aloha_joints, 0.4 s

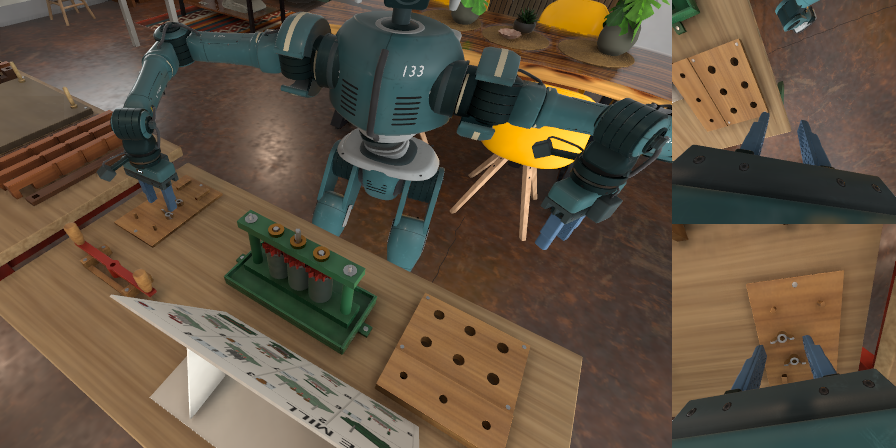R joints 78 82 -88 106 -95 81 28, 393 -431 863, 1 -1 -100, -6 -100 1, 52. L joints 100 90 -77 125 103 -108 -93, 308 385 1030, 1 0 -100, -77 64 -1, 41. Torso joints 354. Base. Camera 846 181 1475, -66 -24 -72, -38 92 5
[1.746, 1.571, -1.343, 2.177, 1.799, -1.892, -1.620, 0.37, 1.369, 1.426, -1.533, 1.848, -1.660, 1.420, 0.489, 0.47, 0.354, 0.000, 0.000, 0.000]

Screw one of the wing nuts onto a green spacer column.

[1.746, 1.571, -1.343, 2.177, 1.799, -1.892, -1.620, 0.37, 1.322, 1.415, -1.556, 1.846, -1.689, 1.356, 0.514, 0.47, 0.354, 0.000, 0.000, 0.000]
